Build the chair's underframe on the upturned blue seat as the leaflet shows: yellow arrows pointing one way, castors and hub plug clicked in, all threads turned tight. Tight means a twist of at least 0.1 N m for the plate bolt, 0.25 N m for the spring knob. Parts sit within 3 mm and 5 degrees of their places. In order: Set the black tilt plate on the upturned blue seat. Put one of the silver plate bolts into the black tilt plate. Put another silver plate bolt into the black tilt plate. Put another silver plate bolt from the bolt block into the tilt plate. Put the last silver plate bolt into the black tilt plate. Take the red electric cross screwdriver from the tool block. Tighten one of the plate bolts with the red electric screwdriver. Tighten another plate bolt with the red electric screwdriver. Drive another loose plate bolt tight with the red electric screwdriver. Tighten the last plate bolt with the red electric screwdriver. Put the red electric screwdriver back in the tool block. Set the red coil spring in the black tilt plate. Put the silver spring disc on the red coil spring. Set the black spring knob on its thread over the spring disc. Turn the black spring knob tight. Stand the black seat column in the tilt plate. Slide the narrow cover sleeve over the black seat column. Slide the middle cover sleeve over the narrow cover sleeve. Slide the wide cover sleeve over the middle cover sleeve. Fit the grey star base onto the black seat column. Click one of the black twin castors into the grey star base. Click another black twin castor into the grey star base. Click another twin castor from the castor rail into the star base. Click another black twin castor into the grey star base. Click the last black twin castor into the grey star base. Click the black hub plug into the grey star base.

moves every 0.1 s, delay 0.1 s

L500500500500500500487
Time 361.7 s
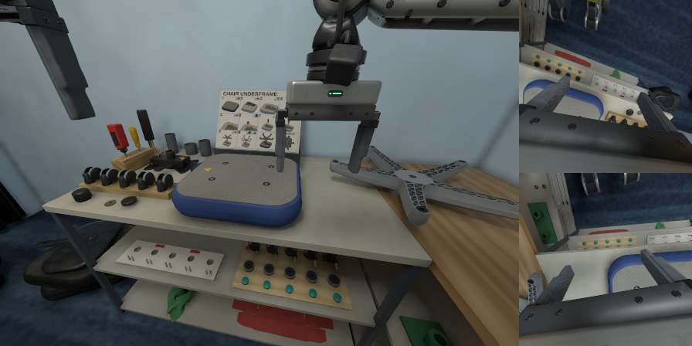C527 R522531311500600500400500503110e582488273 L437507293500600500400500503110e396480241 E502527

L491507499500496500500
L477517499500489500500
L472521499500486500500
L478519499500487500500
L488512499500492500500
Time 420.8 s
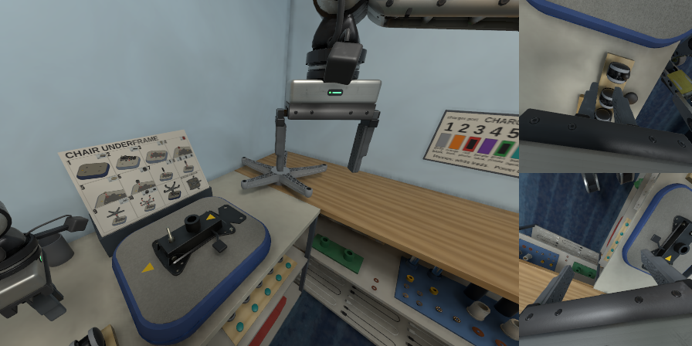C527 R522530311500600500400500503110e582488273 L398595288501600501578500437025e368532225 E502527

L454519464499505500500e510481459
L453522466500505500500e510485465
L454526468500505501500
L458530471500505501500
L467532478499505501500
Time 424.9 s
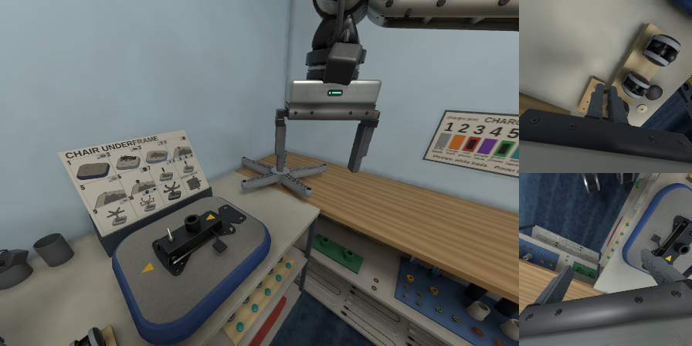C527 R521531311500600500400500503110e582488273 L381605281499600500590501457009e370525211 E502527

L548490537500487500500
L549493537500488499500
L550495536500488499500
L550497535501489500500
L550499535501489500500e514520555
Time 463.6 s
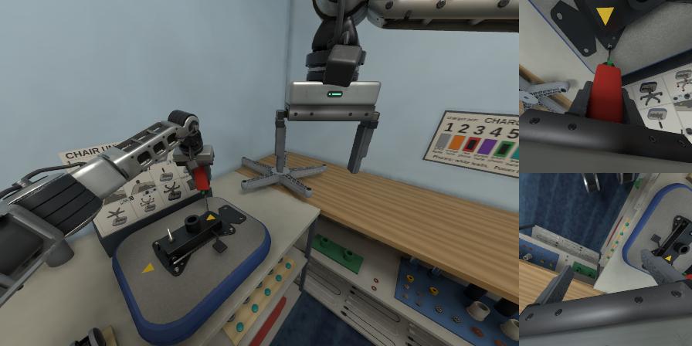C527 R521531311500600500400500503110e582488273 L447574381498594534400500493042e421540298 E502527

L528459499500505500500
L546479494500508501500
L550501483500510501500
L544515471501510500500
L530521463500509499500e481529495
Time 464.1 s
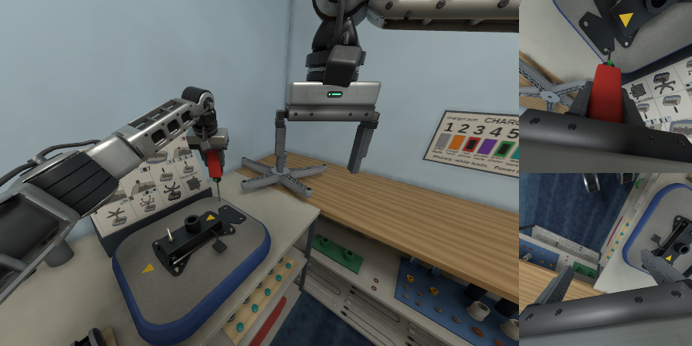C527 R521531311500600500400500503110e582488273 L460560380500594534400500502042e429533300 E502527

L520520461500509499500
L511516467500507500500
L505512474499505500500
L501507484499504500500
L500503491
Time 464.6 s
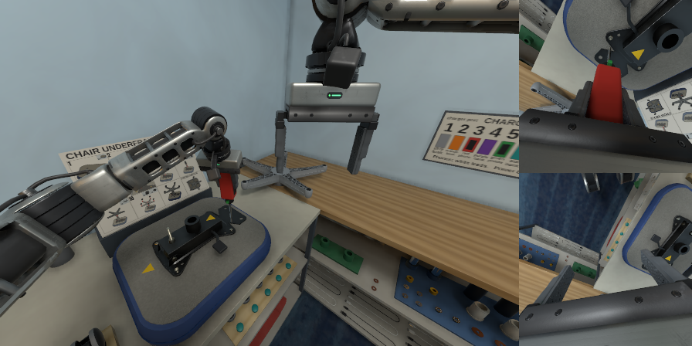C527 R521531311500600500400500503110e582488273 L473570361506594534402500518042e420544297 E502527

hold
hold
hold
L499504499500500499500
L499508498
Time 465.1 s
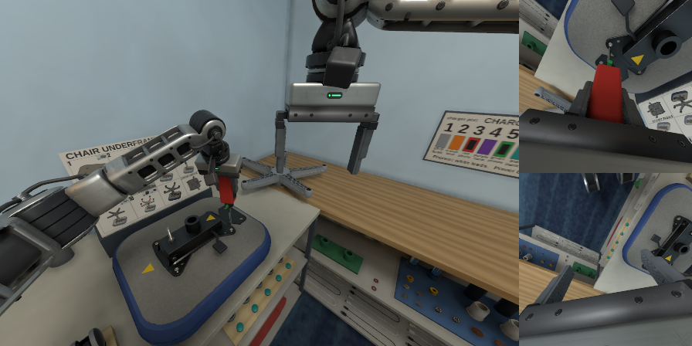C527 R522531311500600500400500503110e582488273 L473571359507594534402500520042e418545297 E502527

L499506499
hold
hold
L500499499
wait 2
L500501500
L500503500
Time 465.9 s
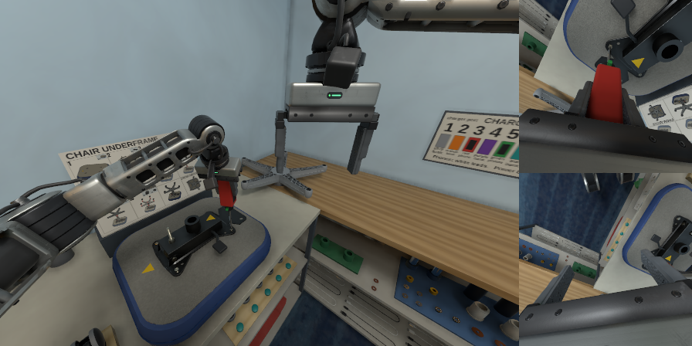C527 R521531311500600500400500503110e582488273 L473574358507594534402501520042e417547296 E502527

L499504500
L500504499
L500505500
L500506500
hold
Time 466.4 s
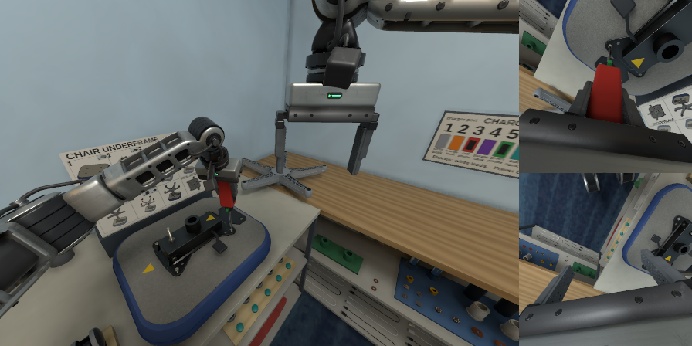C527 R521531311500600500400500503110e582489273 L473574358507594534402501520042e417547296 E502527

L500507500
hold
hold
hold
hold
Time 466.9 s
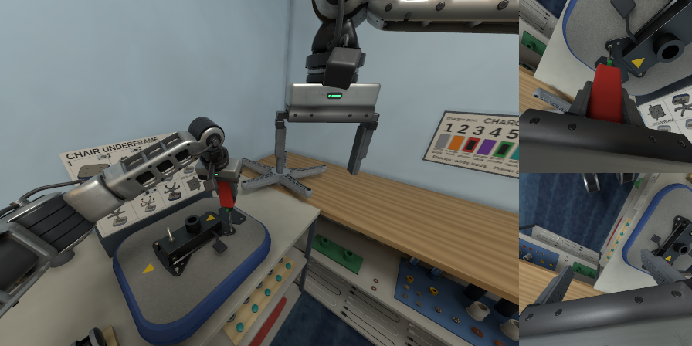C527 R521531311500600500400500503110e582489273 L473575358507594534402500520042e417547296 E502527

hold
hold
hold
L500507500
hold
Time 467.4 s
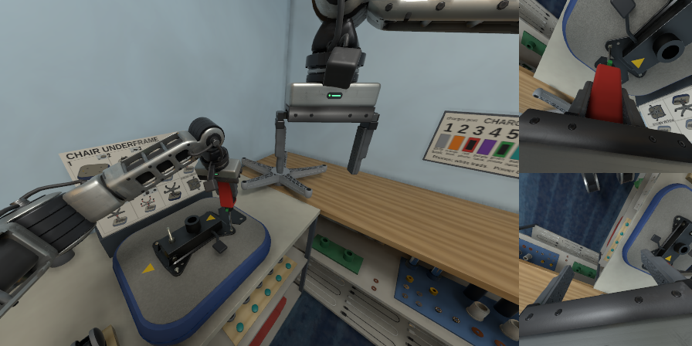C527 R521531311500600500400500503110e582489273 L473575358507594534402500520042e417548296 E502527

hold
hold
hold
hold
L500507500
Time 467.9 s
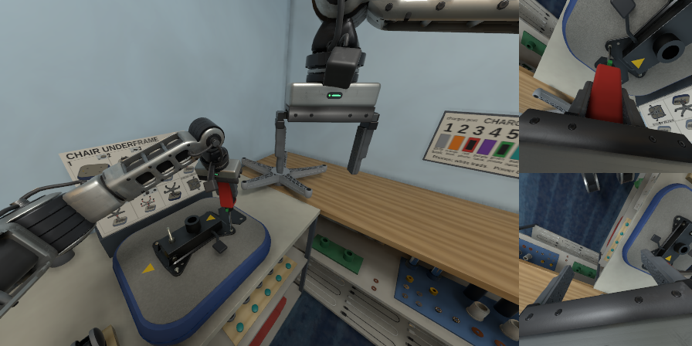C527 R521531311500600500400500503110e582489273 L473575358507594534402500520042e417548296 E502527

hold
hold
hold
hold
L500507500
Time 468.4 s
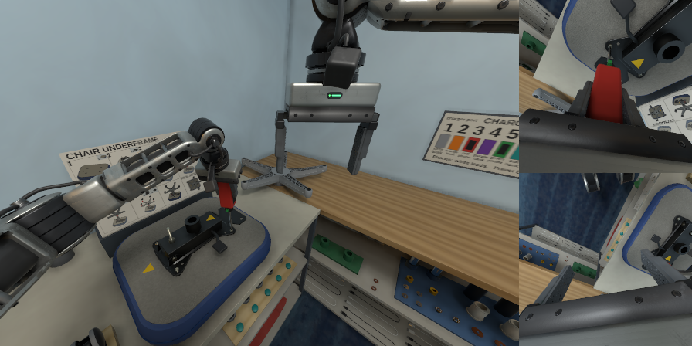C527 R521531311500600500400500503110e582489273 L473575358507594534402501520042e417548296 E502527

hold
hold
hold
L500507500
hold
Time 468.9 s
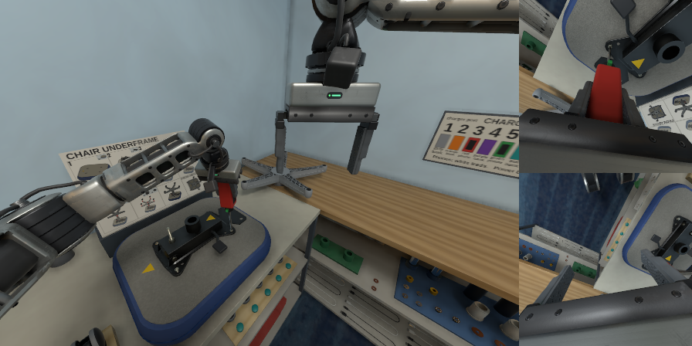C527 R521531311500600500400500503110e582489273 L473575358507594534402501520042e417548296 E502527

hold
hold
L500507500
hold
hold
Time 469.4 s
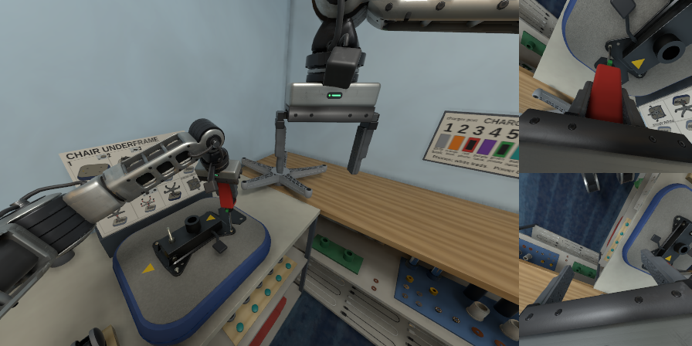C527 R521531311500600500400500503110e582489273 L473575358507594535402500520042e417548296 E502527

L500507500
hold
hold
L500507500
hold
